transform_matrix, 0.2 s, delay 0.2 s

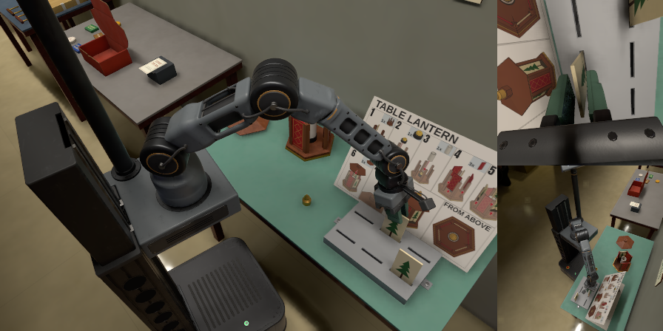R 519 -357 917, 8 -33 -94, -97 -23 0, 18. Base. Camera -14 -669 1754, 26 62 -74, 86 -49 -11
matrix: 0.218 -0.973 0.076 0.519 -0.914 -0.231 -0.335 -0.357 0.343 0.003 -0.939 0.917; gripper: 0.018
base: 0.000 0.000 0.000

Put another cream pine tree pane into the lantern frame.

matrix: 0.217 -0.973 0.076 0.519 -0.914 -0.230 -0.336 -0.357 0.344 0.003 -0.939 0.917; gripper: 0.000
